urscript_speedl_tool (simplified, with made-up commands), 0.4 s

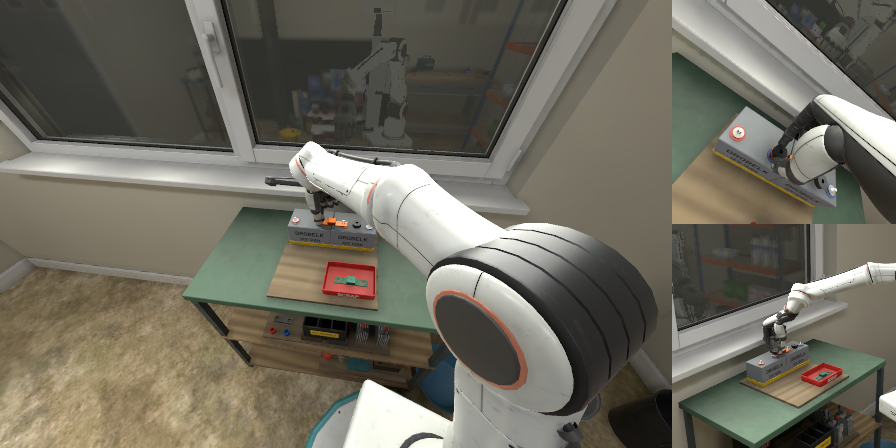R -52 502 573, 0 100 0, 13 0 99, 10, tips 21 44 177, 23 88 178, 10 64 99, -14 58 88, -31 58 79. Camera 644, 0 69 73, 100 0 0

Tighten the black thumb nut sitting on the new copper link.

speedl(in_tool([0.002, -0.001, 0.000, 0.00, 0.00, 0.00]), a=5)
rq_move(224)
set_thumb([-0.023, -0.030, 0.005])
set_index([0.013, 0.030, 0.005])
set_middle([0.000, 0.000, 0.000])
set_ring([0.000, 0.000, 0.000])
set_little([0.000, 0.000, 0.000])
